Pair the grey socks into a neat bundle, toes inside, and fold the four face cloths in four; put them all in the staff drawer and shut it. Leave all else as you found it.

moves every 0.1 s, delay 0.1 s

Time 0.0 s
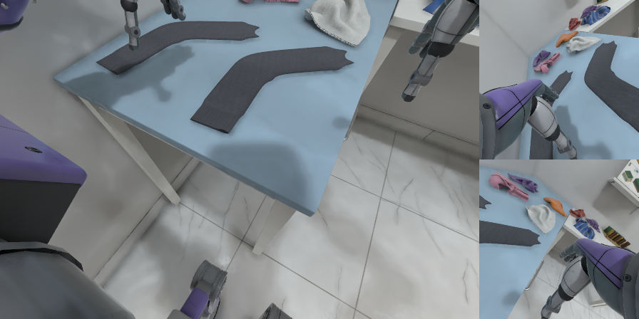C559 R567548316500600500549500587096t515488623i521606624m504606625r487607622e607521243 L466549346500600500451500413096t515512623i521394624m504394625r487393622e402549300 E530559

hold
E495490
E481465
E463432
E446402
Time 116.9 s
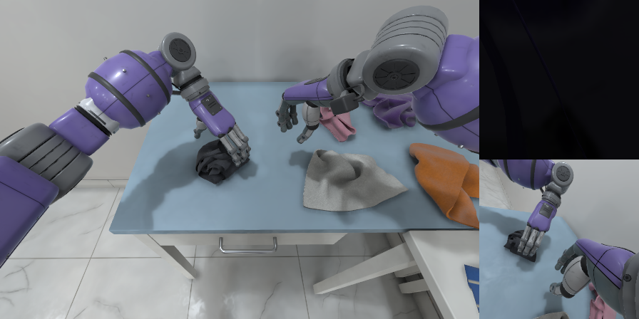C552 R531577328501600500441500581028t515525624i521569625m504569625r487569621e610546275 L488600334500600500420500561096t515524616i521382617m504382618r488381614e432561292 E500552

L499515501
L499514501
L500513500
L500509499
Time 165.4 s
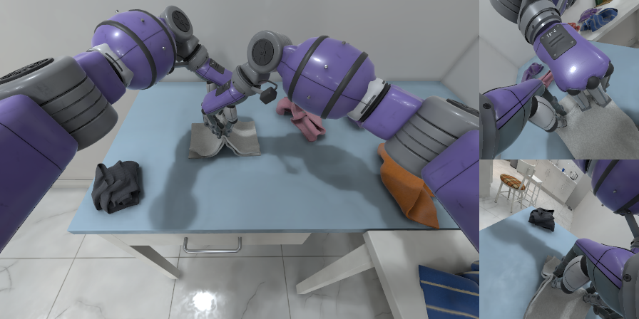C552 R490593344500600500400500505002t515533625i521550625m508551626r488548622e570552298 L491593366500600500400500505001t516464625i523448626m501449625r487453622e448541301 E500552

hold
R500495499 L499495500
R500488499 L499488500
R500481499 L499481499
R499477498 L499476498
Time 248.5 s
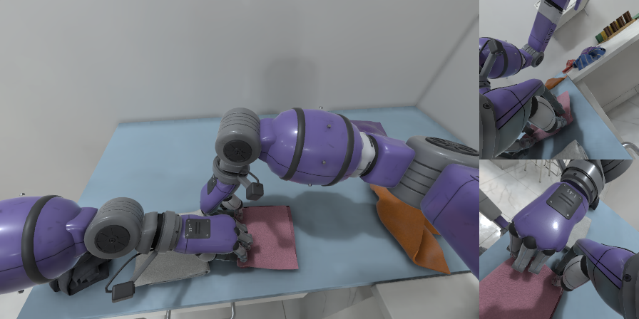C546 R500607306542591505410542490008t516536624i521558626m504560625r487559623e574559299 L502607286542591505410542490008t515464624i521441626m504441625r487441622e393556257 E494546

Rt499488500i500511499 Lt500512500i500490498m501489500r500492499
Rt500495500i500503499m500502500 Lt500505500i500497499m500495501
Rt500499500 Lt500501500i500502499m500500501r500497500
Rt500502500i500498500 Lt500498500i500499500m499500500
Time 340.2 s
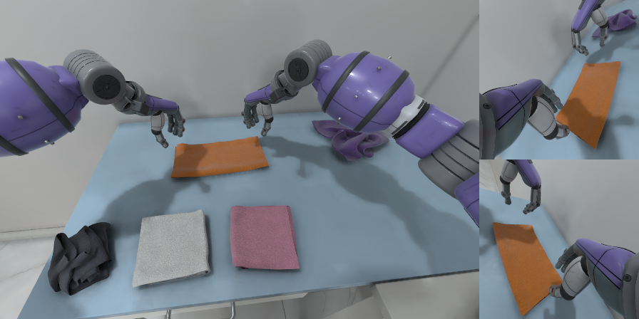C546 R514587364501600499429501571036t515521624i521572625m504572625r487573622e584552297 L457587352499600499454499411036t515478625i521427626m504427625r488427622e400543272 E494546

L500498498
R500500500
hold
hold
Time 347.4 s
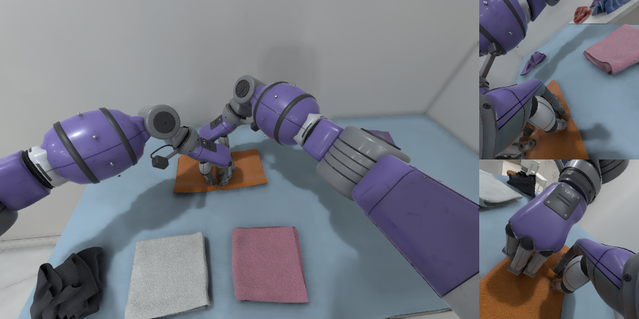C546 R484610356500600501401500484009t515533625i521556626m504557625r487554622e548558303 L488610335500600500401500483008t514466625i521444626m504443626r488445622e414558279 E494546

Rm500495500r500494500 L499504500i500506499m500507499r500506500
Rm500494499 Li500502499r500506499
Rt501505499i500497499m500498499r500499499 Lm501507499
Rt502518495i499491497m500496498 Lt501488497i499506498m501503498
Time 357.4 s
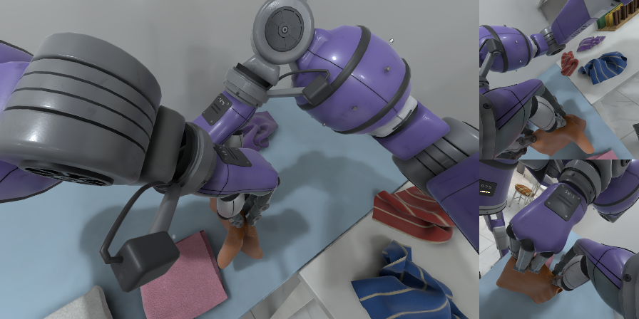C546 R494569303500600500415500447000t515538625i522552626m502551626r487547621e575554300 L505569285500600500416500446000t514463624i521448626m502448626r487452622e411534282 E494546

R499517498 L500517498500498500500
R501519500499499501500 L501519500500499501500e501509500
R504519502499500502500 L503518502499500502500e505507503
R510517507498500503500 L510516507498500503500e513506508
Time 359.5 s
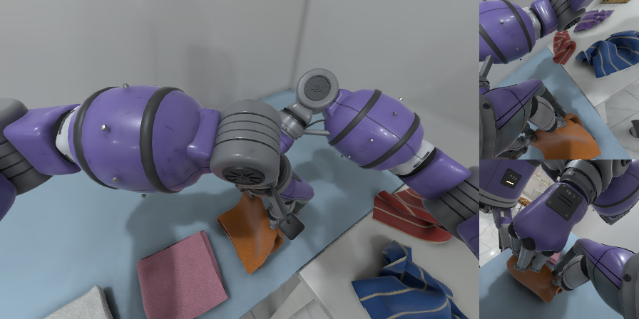C546 R510590313484598490418481446000t515538625i522552626m502551626r487547621e589566288 L521590295484598490418481446000t514464625i521448626m502449625r487452622e435542293 E494546

R511513508497500505500e504504495 L511511507497499504500
R512513508497500505500 L513513508497500505500
R513513509497500505500 L513514508497500505500
R513514508496500505500 L513514508497500505500
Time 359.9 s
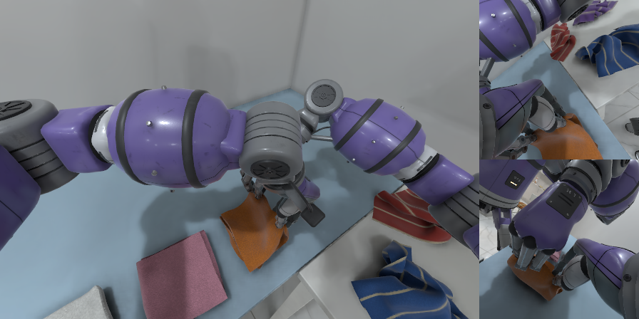C546 R514595316477596485420473447000t515538625i522552626m502551626r487547621e591569286 L526595298477596485420473447000t514464625i521448626m502449625r487452622e443544294 E494546

R513514509497500505500 L513513508497500505500
R512514508497499505500 L513513508497500505500
R512514508497500505500 L513514508497500505500
R512514508497500504500 L512514508498500504500
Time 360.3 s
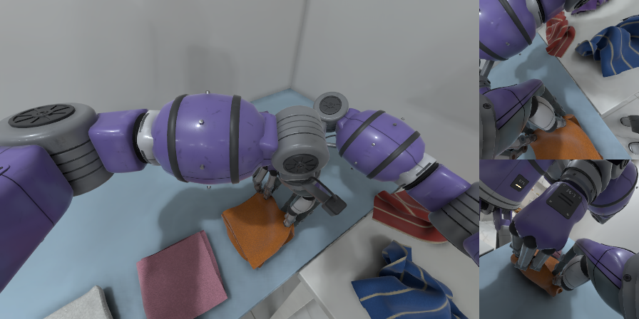C546 R520601319470593480423464448000t515539625i522552626m502551626r487547621e591571284 L531601302470593480422464449000t514464625i521448626m502449625r487452622e453545295 E494546

R511513507498500503500 L511513507498500503500
R509511506499500503500 L509511506498500503500
R507509505499500502500 L507509504
R504506503 L504506502500500501500
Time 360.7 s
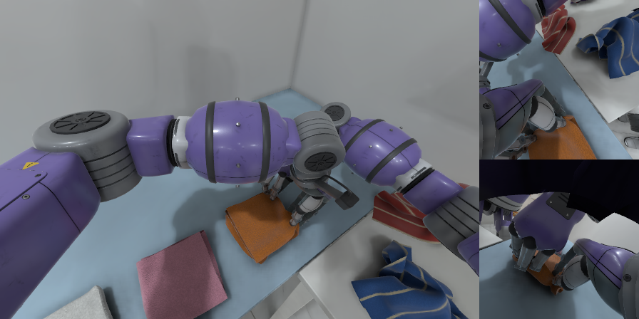C546 R524606322465591477424458450000t515539625i522552626m502551626r487547621e589573284 L536606305465591477424458450000t514464625i521448626m502449625r487452622e460548295 E494546

R501503501 L502503501
hold
R500501500
hold
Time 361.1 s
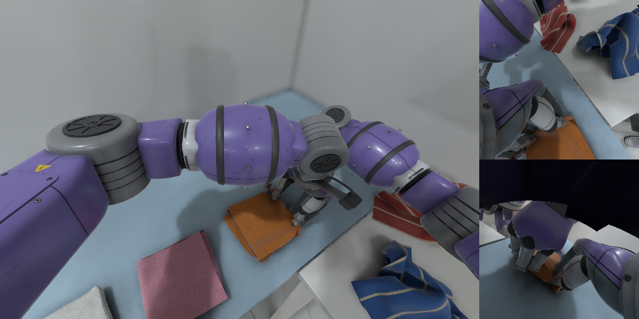C546 R525608323465591477424458450000t515539624i522552626m502551626r487547621e589573284 L536607305465591477424458450000t514464625i521448626m502449625r487452622e461548295 E494546

Ri497480491 Lm502510495
Rt503523490i497488495m502496497r500505501 Lt504476490i499513494m502504497r500496501
Rt501503497i499505499m501508499r499514501 Lt502495497i500496499m501493499r499486501
Rt501489500i500513500m501516500r500516501 L500500500t501509500i499486501m501489500r500483500
Rt501486500i501515500m501515499r501511499 Lt500511500i499485500m501487500r501488500
Rt500485501i500513499m501511500r501508499 Lt500513501i499486499m501488501r501492499
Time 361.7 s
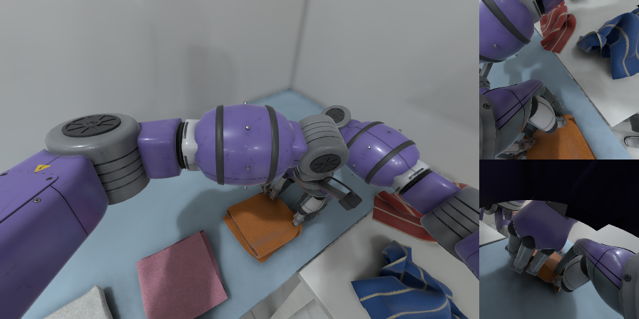C546 R525608323465591477424458450012t515535624i521561626m503562625r487561622e589573284 L536607305465591477424458450011t515466624i521440626m504440625r487438622e460548295 E494546

R500500500t500494501i500505500m501503500r501506500 Lt500506500i500495499m500494500
Rt500499500i500500499 Lt500501500m500499500
Ri500498500r500502500 Li500502500
hold
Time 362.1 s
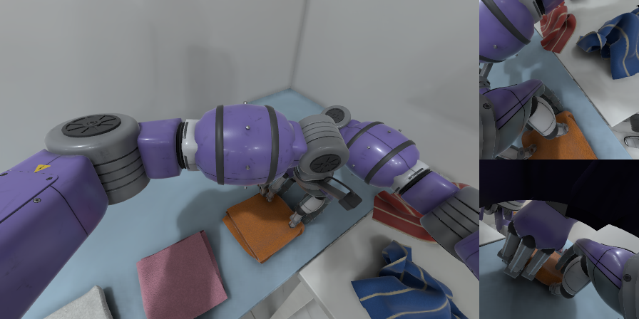C546 R525608323465591477424458450027t515526624i521568625m504568625r488568621e589573284 L536607305465591477424458450026t515474624i521432625m504433625r488433621e460548295 E494546

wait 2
R501498500 L501498501
R501496501 L502496501500500499500
R502493501501500499500 L503494502501500498500
R502491501501500498500 L502492502502500498500e499492502
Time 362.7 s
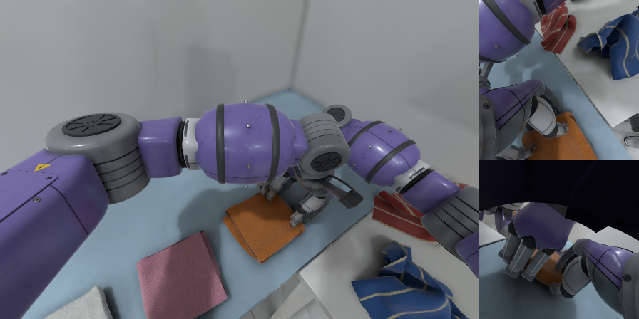C546 R525607323465591477424458450027t515526624i521568625m504568625r488568621e590572284 L537606305466591477424459450026t515474624i521433625m504433625r488433621e460547295 E494546

R503489502502500497500 L502489502502500497500
R503488502502500497500 L501488501501500497500
R503487503502501497500 L500487501502500497500
R503487503502502496500 L499487500502500497500
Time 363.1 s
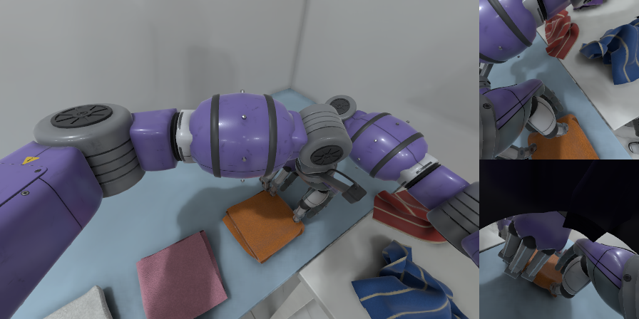C546 R526602324469593479423463449027t515526624i521568625m504568625r488568621e591569285 L538601306469593479422463449026t515474624i521433625m504433625r488433621e459544295 E494546

R502488503502502497500 L499488500502500497500
R501490502502502498500 L499490500502500497500
R501492502501501498500 L498493500
R501494502501501498500 L498495500501500499500
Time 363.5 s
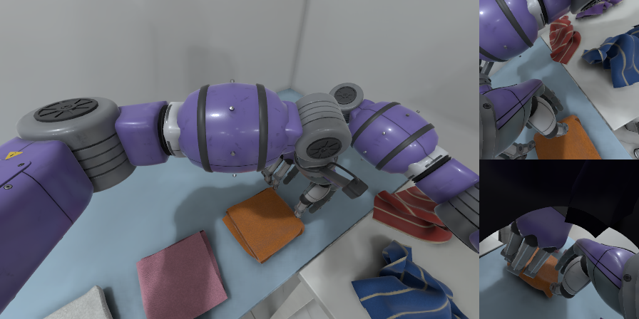C546 R527597325472595483420468450027t515526624i521568625m504568625r488568621e593567286 L537597306473595483421468448026t515474624i521433625m504433625r488433621e456543296 E494546

L499497500500500499500
R500499500500500500500
R500500500
hold
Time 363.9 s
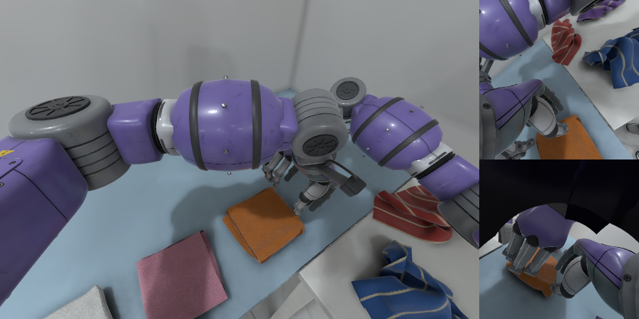C546 R527596325473595484419469450027t515526624i521568625m504568625r488568621e593567286 L537596306474595483421469448026t515474624i521433625m504433625r488433621e455542296 E494546

R501500500 L500499500
R504496503500502499500 L496495501501499499500
R507491508500504498500 L491489501502497498500
R511485513501506497500e506487502 L484482502502495497500
R515481516502508497500e508484502 L479477503503494497500
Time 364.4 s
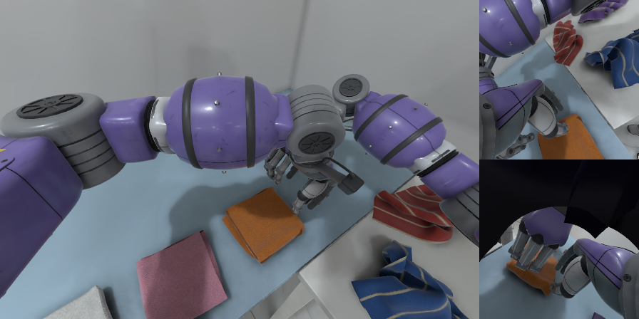C546 R530593328475596485417470453027t515526624i521568625m504568625r488568621e594564286 L535593306477596484422472445026t515474624i521433625m504433625r488433621e450541296 E494546

R518477519502511496500 L474473505504493496500
R519476520502512495500 L470472506504492495500
R516479518502512495500 L467475506504492495500
R513483515502513495500 L466481507504492495500
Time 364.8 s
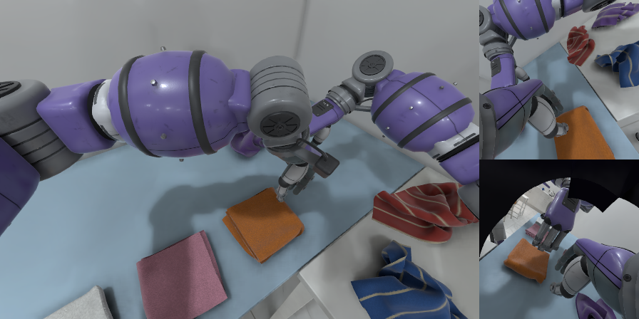C546 R537584336479597492408477467027t515526624i521568625m504568625r488568621e597557287 L523582309485598488427481435026t515474624i521433625m504433625r488433621e435536293 E494546

R509487511502513496500 L466488508504492495500e461495487
R507490508501514497500 L464493508505493495500
R505492506500515499500 L460495508506493495500
R504494505500515500500 L458497508507493495500
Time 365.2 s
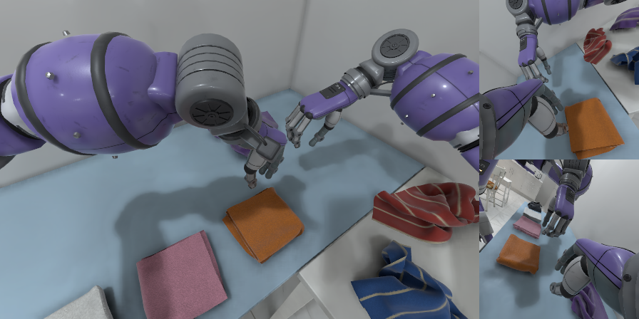C546 R541579341483599497402483486027t515526624i521568625m504568625r488568621e601555285 L508577312494600494433492426026t515474624i521433625m504433625r488433621e417536286 E494546

R503494504501515500500 L457498509507493496500
R504495503500515500500 L456498509506493495500
R503496503500515500500 L457498511506493495500
R502496503500515500500 L458498513507493495500e466500465
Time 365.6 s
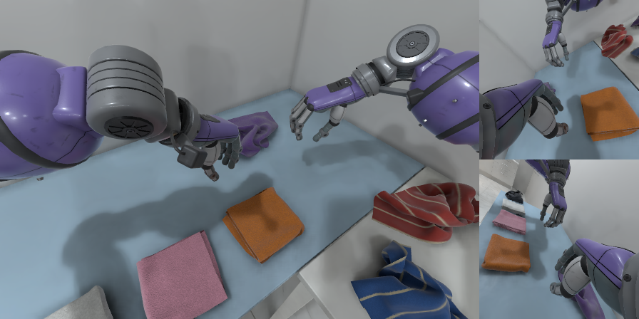C546 R543576343483599501402483509027t515526624i521568625m504568625r488568621e606554280 L489575316502600504442505419026t515474624i521433625m504433625r488433621e400539272 E494546

R501497503500515501500e512495489 L462499516507494495500e472500468
R501498502500515501500 L466499518507494495500
R500499502501515500500 L472500522507494496500
R498500502501516500500 L476501525507494496500
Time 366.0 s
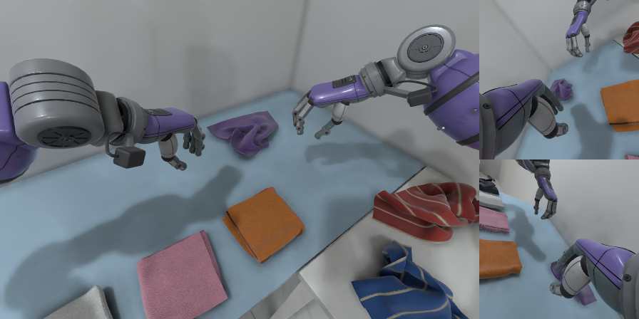C546 R543575344483598505406482531027t515526624i521568625m504568625r488568621e611552276 L474574324509598515450518415026t515474624i521433625m504433625r488433621e390540260 E494546

R495502502501517501500 L480503528506495496500
R493502501501518502500 L482504530506496497500
R490504500502518502500 L485506531506496497500
R486505499502518502500 L487507532506496497500
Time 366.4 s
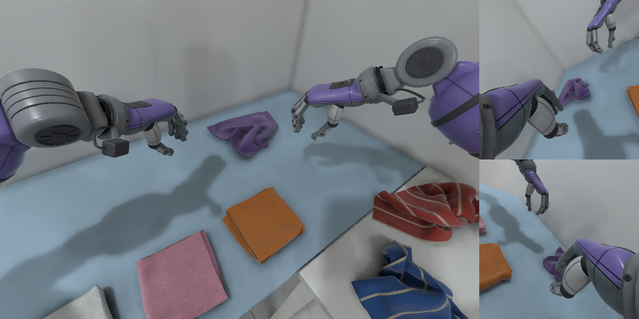C546 R541575345484598511418480554027t515526624i521568625m504568625r488568621e614552272 L465576336512596525457528414026t515474624i521433625m504433625r488433621e389543257 E494546

R483506498502517502500 L489509534506496497500
R482506498502517502500 L490510535506496498500e507507509
R482506498502516502500 L493510533506497498500e508506510
R484506498501514502500 L497508530506497498500
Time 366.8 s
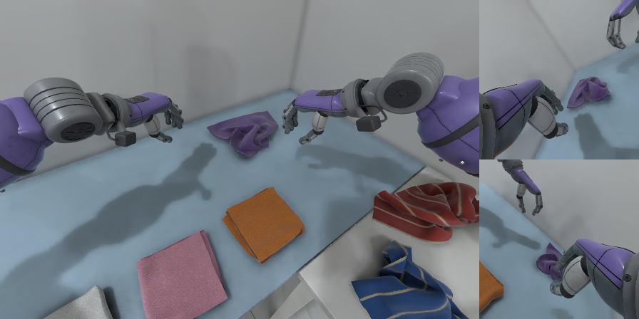C546 R534578344485597518435477572027t515526624i521568625m504568625r488568621e613555273 L460579351514593534463537414026t515474624i521433625m504433625r488433621e392546261 E494546

R487505498501511502500 L499507524504497498500
R491503498501507501500 L500505517503498499500
R496501499 L500502509
R498501500500501500500
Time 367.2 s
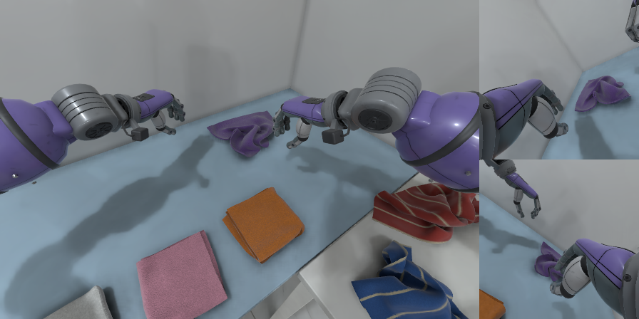C546 R529580344486597521446474580027t515526624i521568625m504568625r488568621e610558274 L460582361515591539467542416026t515474624i521433625m504433625r488433621e395549264 E494546

hold
R500500500
R500500500 L500500501i500499500m500499500r500499500
R497500502500502500500 L502500503
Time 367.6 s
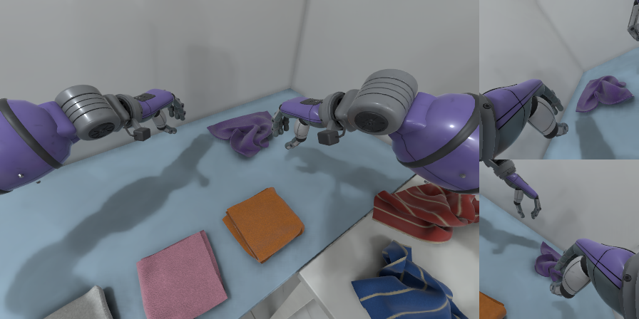C546 R528580344486597521447474581027t515526624i521568625m504568625r488568621e610558274 L460582361515591540467542416026t515474624i521433625m504433625r488432621e396549264 E494546

R492501505499505500500 L504501507500501500500
R486501508498508500500 L506502512499502500500
R482502511498510499500 L508503515
R479504513497513499500 L510505518500502500500
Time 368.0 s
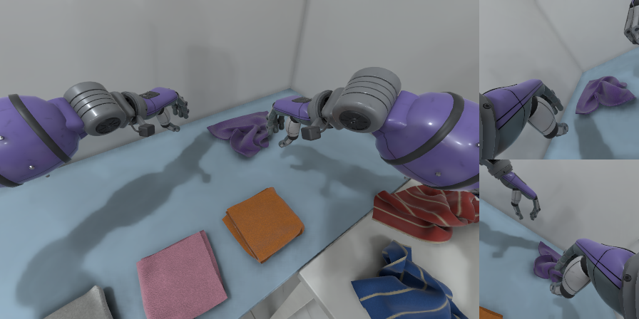C546 R523580347488597521456476587027t515526624i521568625m504568625r488568621e603561281 L462583366516591538465542416027t515474624i521432625m504432625r488432621e399549269 E494546

R478506513497514499500 L511507519499503500500
R477507513497515500500 L511507520499503500500
R479508513498515500500 L511507519500502500500
R481509512498515499500e468503517 L510509517500502500500
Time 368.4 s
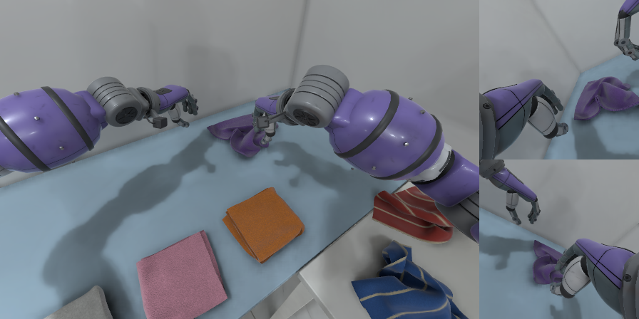C546 R514583353493598518476481595027t515526624i521568625m504568625r488568621e588566289 L467586374517591537462541417027t515474624i521432625m504432625r488432621e406549276 E494546

R483510511497515499500 L509510516499502501500
R485510510497515499500 L508511516499502501500
R486512508497515499500 L508512515499503500500
R488513507498515499500 L508511514500503500500
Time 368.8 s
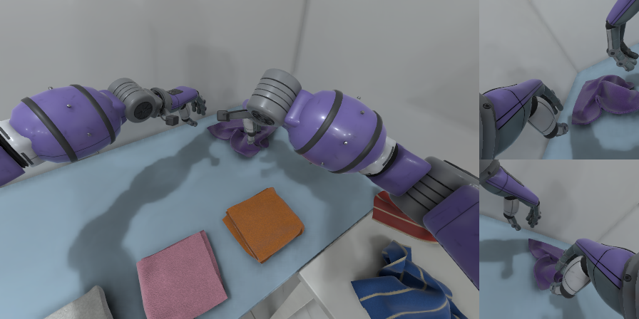C546 R507588357498599514498486599027t515526624i521568625m504568625r488568621e575567295 L471591381518592534458539418027t515474624i521432625m504432625r488432621e413549281 E494546

R490513507498515499500 L507511513500502501500
R493514506497515499500 L507513512499502501500
R495514505497514500500 L506513510499502500500
R496515504498510500500 L506514509500502500500
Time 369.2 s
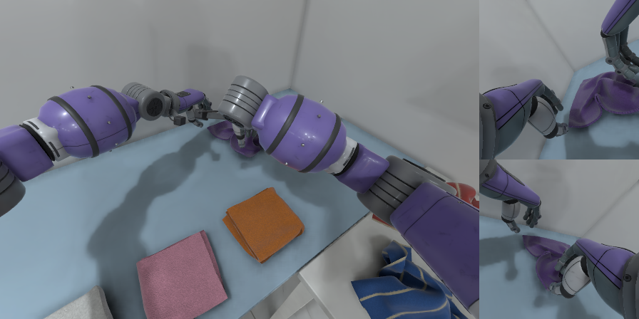C546 R504594359501600510520490598027t515526624i521568625m504568625r488568621e564569297 L474596386519593533455538419027t515474624i521432625m504432625r488432621e421551285 E494546

R498516502499506500500 L505515509
R499519501 L504517508500500500500
R500521502 L504518507
R501521502e502505497 L503517506
